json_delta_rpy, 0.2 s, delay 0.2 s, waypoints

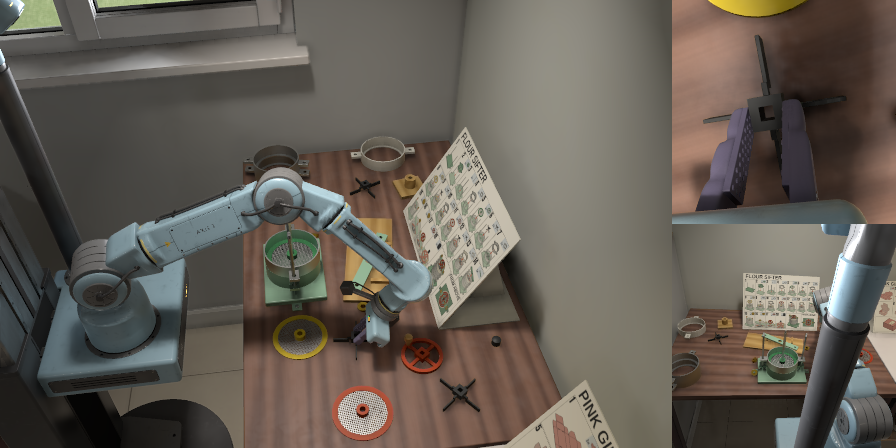R 585 -60 28, -57 8 -82, 13 99 0, 21. Camera 468 -950 1153, 6 74 -67, 99 -12 -4

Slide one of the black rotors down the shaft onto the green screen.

{"arm": {"position": {"x": 0.0, "y": 0.0, "z": 30.0}, "rotation": {"roll": 0.0, "pitch": 0.0, "yaw": 0.5}, "grip": 0.01}}
